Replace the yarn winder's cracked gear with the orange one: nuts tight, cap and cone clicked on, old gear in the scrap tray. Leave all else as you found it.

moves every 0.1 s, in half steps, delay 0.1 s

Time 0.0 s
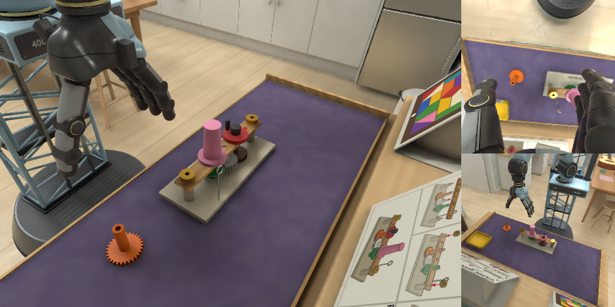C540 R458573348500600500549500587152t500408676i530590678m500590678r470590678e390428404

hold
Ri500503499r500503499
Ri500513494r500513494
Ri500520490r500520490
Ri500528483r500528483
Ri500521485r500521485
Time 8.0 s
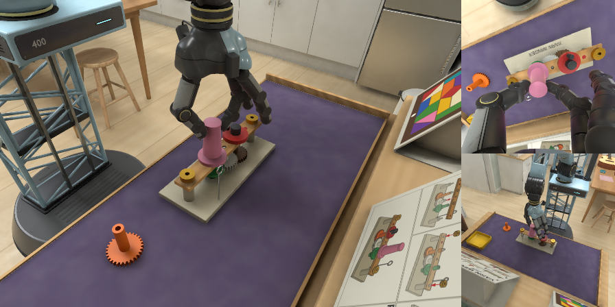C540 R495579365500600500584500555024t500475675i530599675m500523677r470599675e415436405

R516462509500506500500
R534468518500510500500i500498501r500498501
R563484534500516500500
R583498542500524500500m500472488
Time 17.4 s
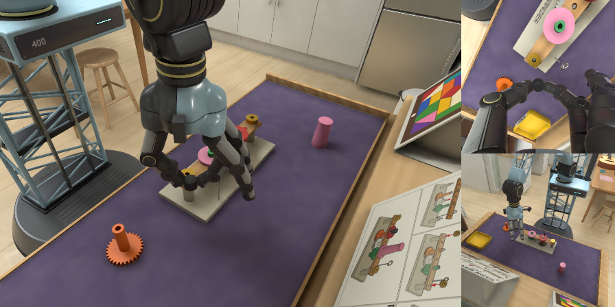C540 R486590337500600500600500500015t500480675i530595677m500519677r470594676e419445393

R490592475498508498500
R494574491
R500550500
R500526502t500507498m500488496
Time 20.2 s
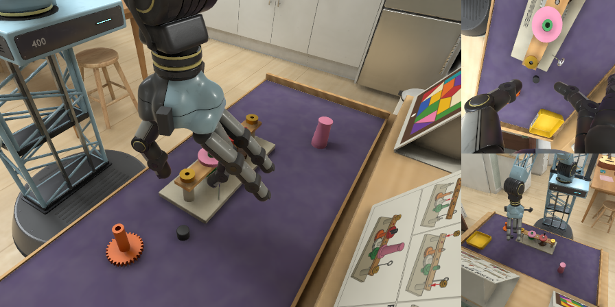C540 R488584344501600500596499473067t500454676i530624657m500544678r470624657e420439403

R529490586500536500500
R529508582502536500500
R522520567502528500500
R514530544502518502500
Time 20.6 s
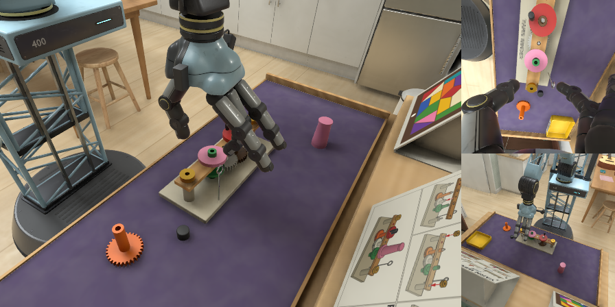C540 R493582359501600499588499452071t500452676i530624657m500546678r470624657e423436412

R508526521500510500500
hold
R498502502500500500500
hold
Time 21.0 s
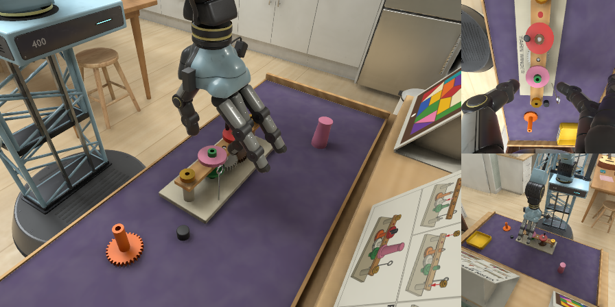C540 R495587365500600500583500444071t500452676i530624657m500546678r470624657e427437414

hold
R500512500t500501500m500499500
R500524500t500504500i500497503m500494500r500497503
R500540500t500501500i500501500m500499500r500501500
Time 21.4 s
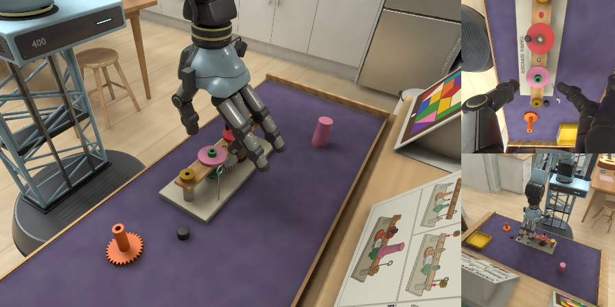C540 R495589366500600500583500444070t500452676i530624657m500546678r470624657e428438413

R500542500t500502500i500499500m500497500r500500501
R500536500t500499500i500501499m500501500r500501499
R502522498i500502498
R500510500r500502498
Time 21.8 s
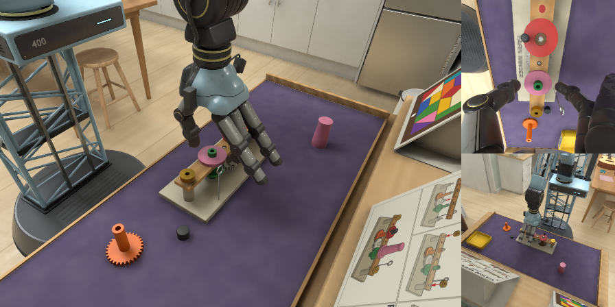C540 R495596366500600500583500444066t500454676i530621660m500543678r470624658e430441411

hold
hold
R500500500t500502500i500502498m500499500r500502498
Rt500505500m500495500
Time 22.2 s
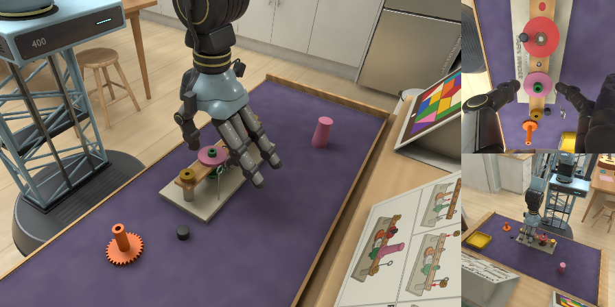C540 R495597366500600500583500444067t500453676i530623659m500544678r470623658e431442410

hold
Rt500505500m500495500
Rt500505500m500495500
Rt500501500m500500501
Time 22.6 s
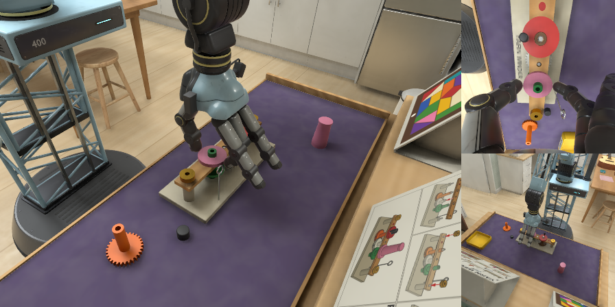C540 R495597366500600500583500444056t500459676i530622659m500538678r470621660e431442410

Rt500503499i500501499m500495499r500502498
Rt500506499i500497502m500491498r500498502
Ri500493506r500494505
Rt500506499i500492506m500491498r500492506
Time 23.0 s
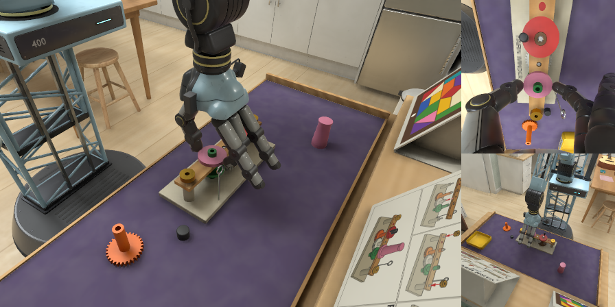C540 R495597366500600500583500444054t500460676i530618663m500537678r470620662e431442410

Rt500506499i500494504r500491506
Ri500495503r500493505
Ri500493504m500492499r500492505
R500496500i500492505r500492505
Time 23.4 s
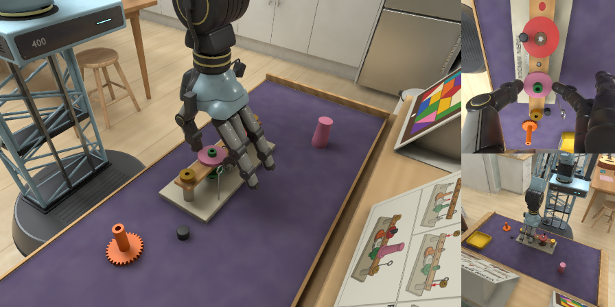C540 R495597366500600500583500444053t500460676i530610669m500537677r470610668e431442410

R500482500i500492505
R500466500i500493504r500495503
R507456505
R521458513
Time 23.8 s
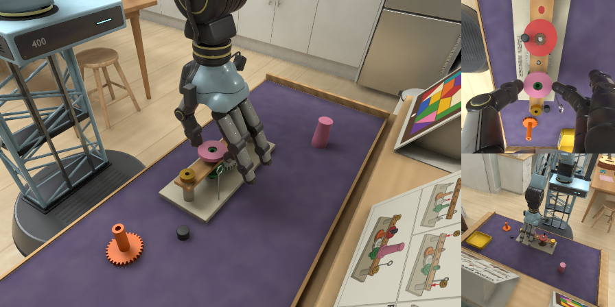C540 R495593366500600500583500444053t500460676i530600674m500537678r470602673e430440412

R549466526
R574476540
R594484548
R601488553e545524514
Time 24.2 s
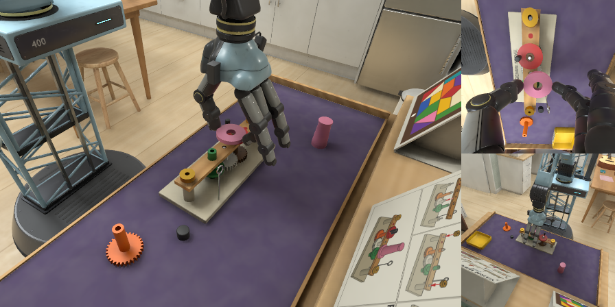C540 R509586373500600500583500444053t500460676i530599675m500537678r470601674e434440417

R601492553e547528514
R601496553
R601500553
R601502553
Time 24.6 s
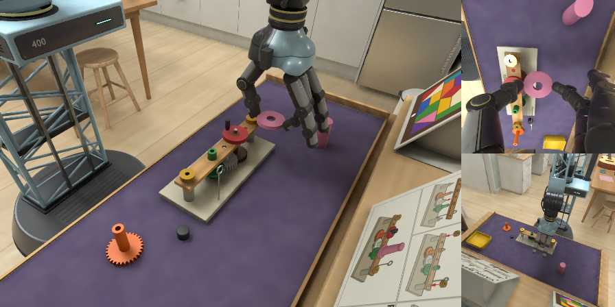C540 R530585384499600500583500444053t500460676i530599675m500537678r470601674e444447420

R600504551
R601506553
R599512552
R590516547
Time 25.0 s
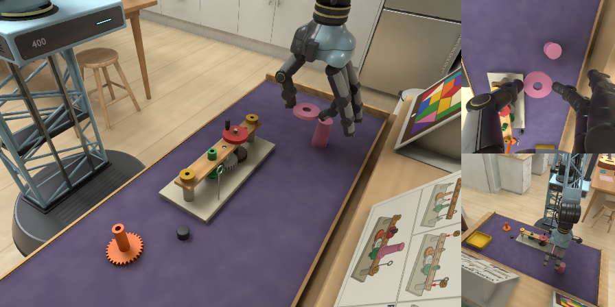C540 R548586393499600500583501444053t500460676i530599675m500537678r470601674e453454424

R567520535
R545520525
R520512511
hold
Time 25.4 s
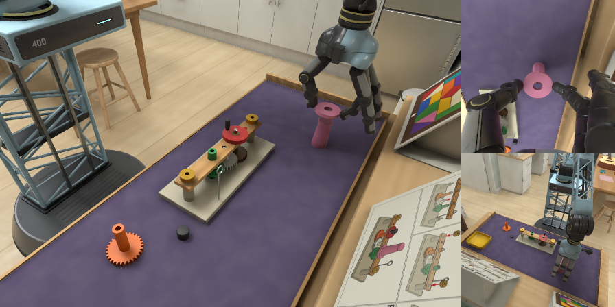C540 R561590400499600500583500444053t500460676i530599675m500537678r470601674e464464427

hold
hold
R500514500
R500526498
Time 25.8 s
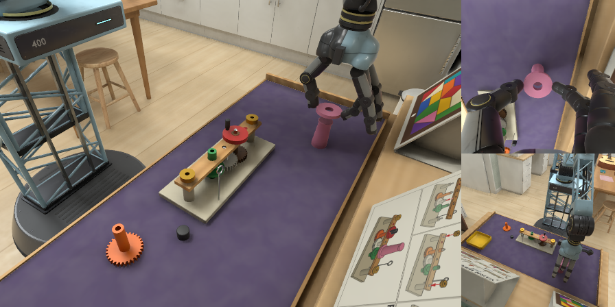C540 R561590400500600499583500444053t500460676i530599675m500537678r470601674e463464427

R498530498
R500522498t500505499i500499500m500494499r500499500
R500512500t500502500m500498500r500499500
R500504500t500499500i500501500m500501500r500501500
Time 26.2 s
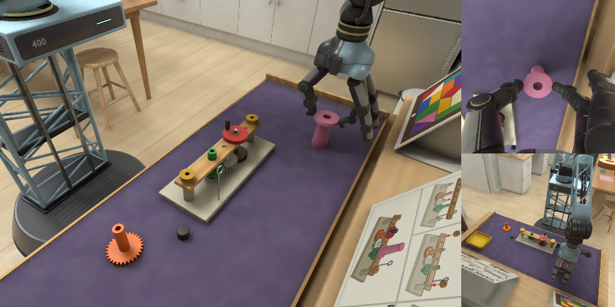C540 R561595399500600500583500444054t500460676i530598675m500537678r470600674e465466426

Ri500501500r500501500
Rt500499500m500501500
Rt500499500
Rt500496500m500503500
Rt500494500i500508495m500505500r500508495
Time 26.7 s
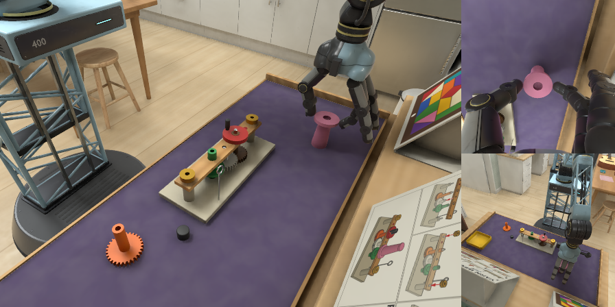C540 R561595399500600500583500444057t500458676i530599675m500539678r470601674e465466426

Rt500495500i500514491r500516490
Rt500498500i500519487r500517488
Ri500515489r500515489
Ri500511491r500510492
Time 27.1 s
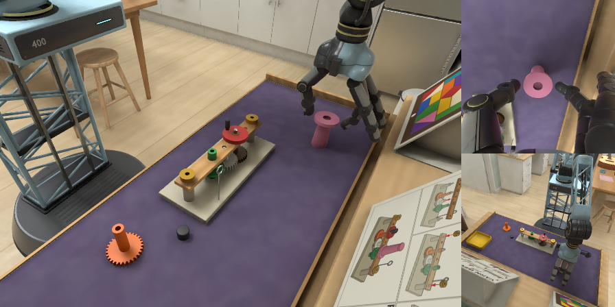C540 R561595399500600500583500444066t500454676i530617663m500543678r470618663e465466426

Ri500507494
Rr500503497
hold
R500496500
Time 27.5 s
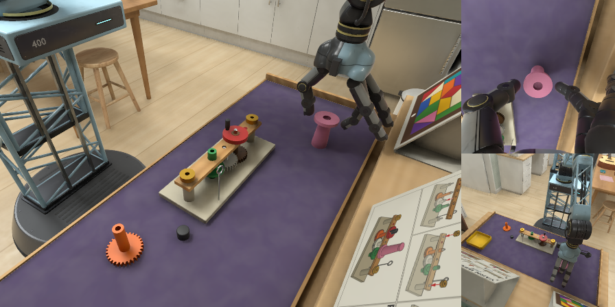C540 R561595399500600500583500444066t500454676i530623658m500543678r470623659e465466426

R500482500i500501499r500504496
R496468499t500498500m500502500
R477460494
R455464486
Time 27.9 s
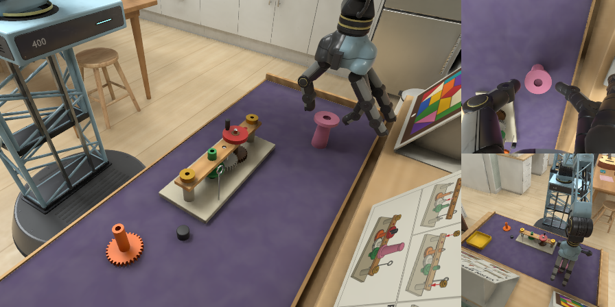C540 R559590399500600499583500444068t500453676i530624657m500545678r470622660e462463427

R427468476
R403470470
R390474467
R388478465
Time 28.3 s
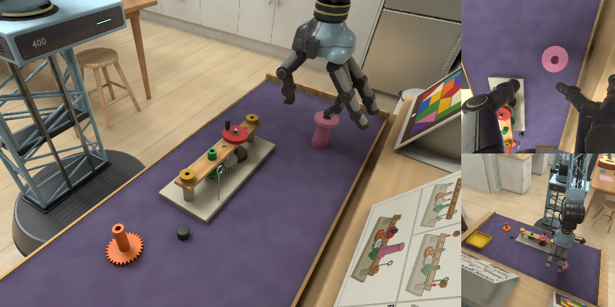C540 R541584394501600499583499444069t500453676i530625657m500545678r470622660e450450425

R388484465
R388486465
R390492467
R397500468
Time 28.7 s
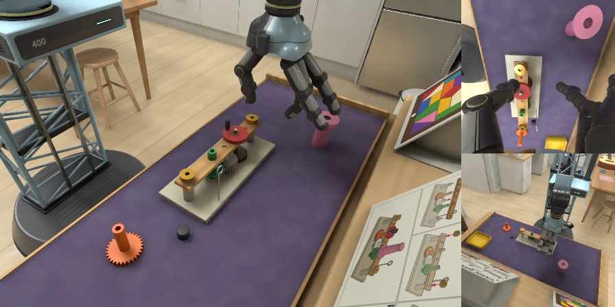C540 R521581387501600499583499444069t500453676i530625657m500545678r470622660e439441424

R422510475
R451514484
R477512494
hold
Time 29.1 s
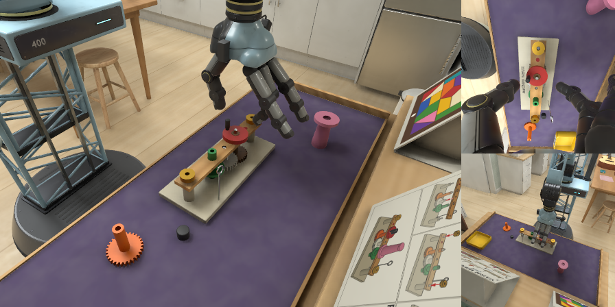C540 R507583383501600500583499444069t500452676i530625657m500545678r470622660e430436423

hold
hold
R502516500t500502500m500498500r500503497
R500532500t500503500i500499501m500496500r500502498
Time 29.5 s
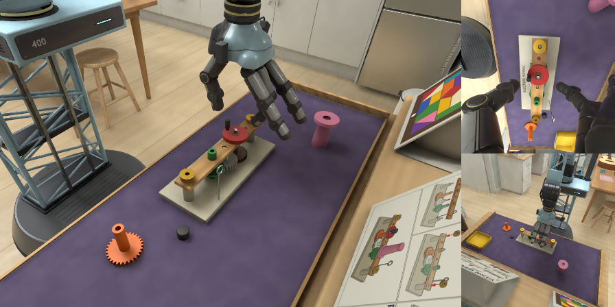C540 R506584383500600500583500444069t500452676i530625657m500545678r470622660e430436422

R500548500t500501500i500500501m500499500r500503497
R500552500t500501500r500505496
R502542500
R500530500r500503497
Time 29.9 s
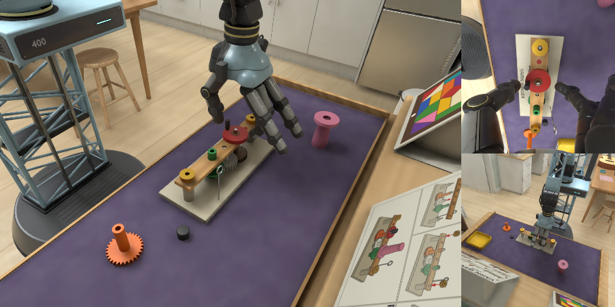C540 R506593383500600500583500444066t500454676i530625657m500543678r470623659e435440420

R500512498
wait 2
Rt500502500m500498500
Rt500505500m500495500
hold
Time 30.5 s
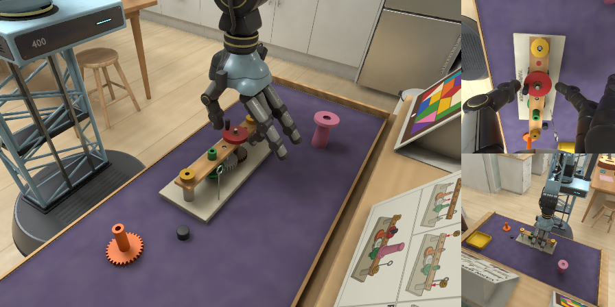C540 R507596383500600500583500444065t500455676i530624657m500543678r470625657e436441419

Rt500505500m500495500
Rt500505500m500495500
Rt500505500
Rt500502500m500496500r500499501
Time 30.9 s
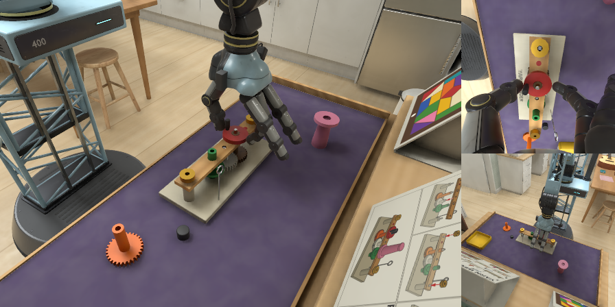C540 R507596383500600500583500444054t500460676i530624657m500537678r470625657e436441419

Rt500504499i500496504m500492498r500494505
Rt500505499i500493506m500491498r500493506
Rt500506499i500493506m500490498r500492506
Ri500492506r500492506
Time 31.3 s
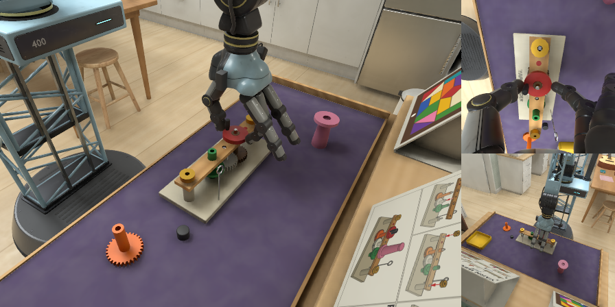C540 R507596383500600500583500444051t500461676i530619662m500535678r470618662e436441419

Ri500492506r500492506
Rt500507499i500492506r500492505
R500498500i500492505m500492499r500492505
R500482500i500493504r500492505
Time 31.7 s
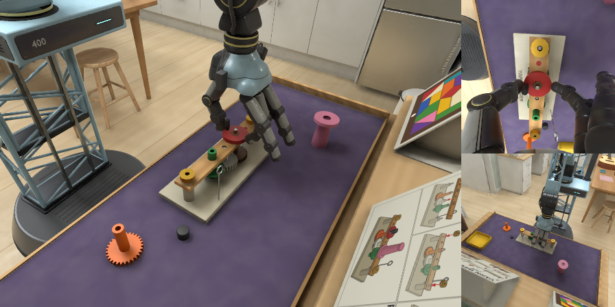C540 R507596383500600500583500444051t500461676i530609669m500536678r470608669e436441419

R500464502t500506499i500495503m500491498r500492505
R502452510500496500500i500494503r500492505
R508454521500492500500
R517466548500480500500
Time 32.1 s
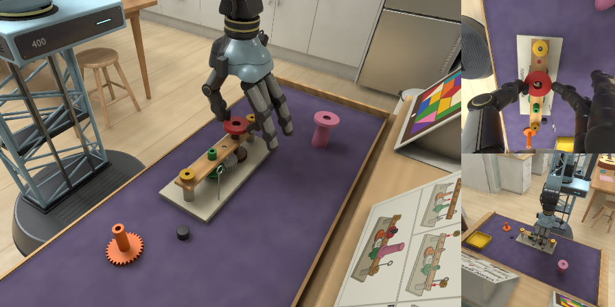C540 R507589384500600500584500446051t500462676i530603673m500536678r470600674e434438421

R527476574500470500500i500495502
R533492594500464500500
R536508597500462500500i500495502
R533530596500462500500
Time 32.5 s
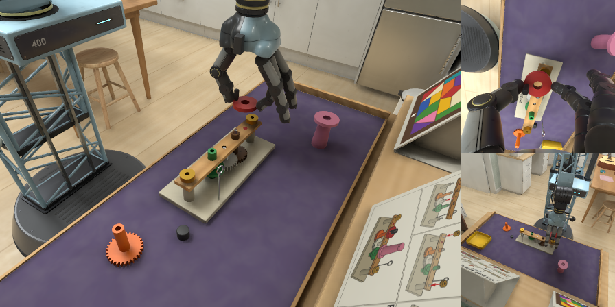C540 R513585402501600500595499468051t500462676i530597675m500536678r470598675e433436428

R533548592500464500500
R528570580502470500500
R523584563502476500500
R513590538500484500500
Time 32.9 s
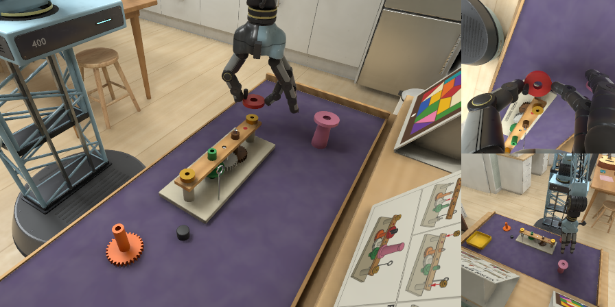C540 R519599418500600500599500489051t500462676i530595676m500536678r470598676e443442430

R505582519500492500500
R501558506
R500534502t500504499m500493499
R500514500500500498500t500501500m500498500
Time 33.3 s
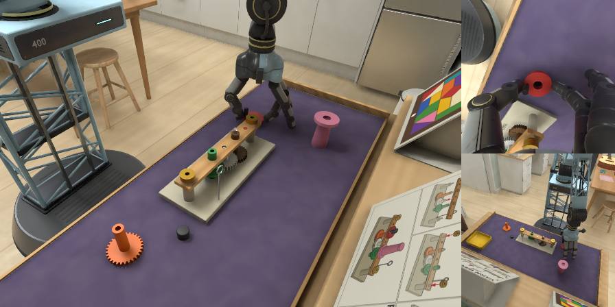C540 R520611420500600500600500493051t500462676i530595676m500536678r470598676e450449429

Rt500499500m500501500
hold
R500498500t500499500m500501500
Rt500499500
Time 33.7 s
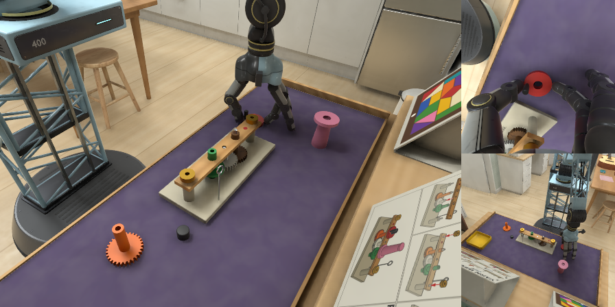C540 R520612421500600500600500493054t500460676i530595676m500538678r470598676e451449429

Rt500497500m500503500
Rt500494500i500510495m500505500r500509495
Rt500495500i500519489r500515491
Ri500520488r500519487
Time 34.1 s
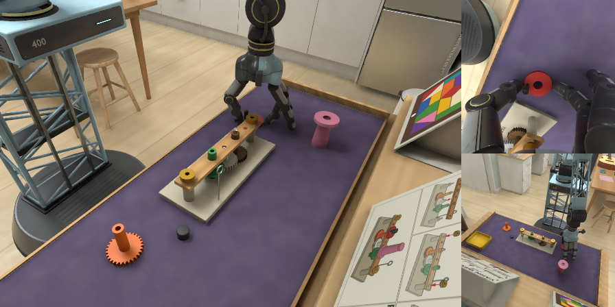C540 R520612421500600500600500493060t500457676i530600674m500541678r470602673e451449429

Ri500518488r500517488
Ri500512491m500501500r500512491
Ri500508494r500507494
Ri500504496r500503497
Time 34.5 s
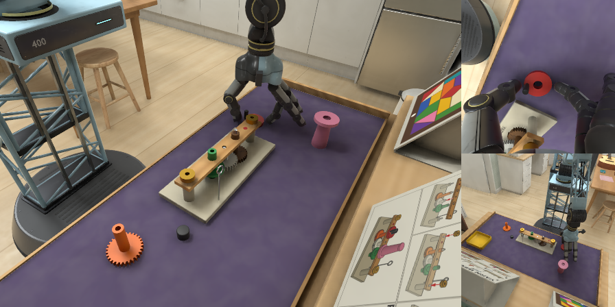C540 R520612421500600500600500493064t500455676i530621660m500542678r470622659e451449429

Ri500502498r500502498
hold
Rr500505496
R500496500i500503497
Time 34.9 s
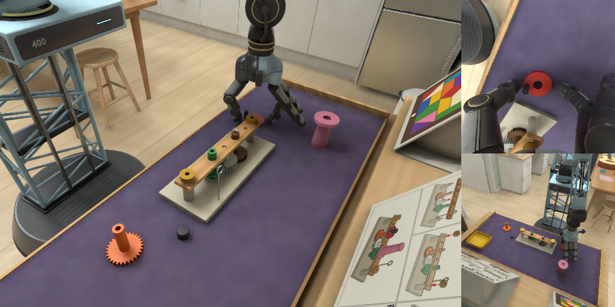C540 R520612421500600500600500493064t500455676i530620661m500543678r470622659e451449429

R500482500i500503497r500502498
R500466500i500503497
R498448498i500503497
R497438496500504500500t500502500i500506495m500498500
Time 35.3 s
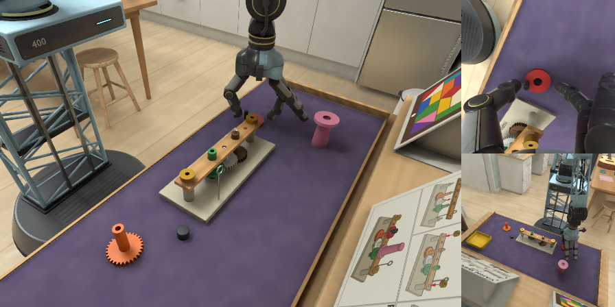C540 R520606421500600500600500493064t500455676i530618663m500543678r470624657e448446430

R498442486500516500500t500505500m500495500
R495452474500528500500t500509500m500491500
R496462466500536502500t500506500m500495500
R494466467502538502500t500505500m500495500
